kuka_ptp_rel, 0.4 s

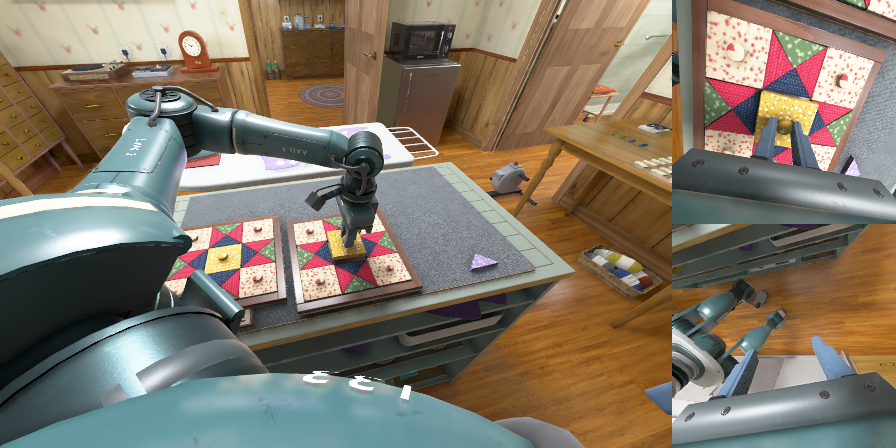R joints 111 52 -103 113 -64 88 4, 374 -184 175, -19 13 -97, 81 -55 -23, 75. L joints 95 58 -103 113 -94 87 17, 413 273 66, -1 12 -99, 63 78 8, 20. Torso joints 395. Base. Head 38 43. Camera 94 52 469, 57 46 -68, 62 -78 0

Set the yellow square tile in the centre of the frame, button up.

L: PTP_REL {A1 -1.24, A2 -0.78, A3 -0.38, A4 -0.33, A5 -0.97, A6 -1.02, A7 0.65}
L: GRIP(17.2)
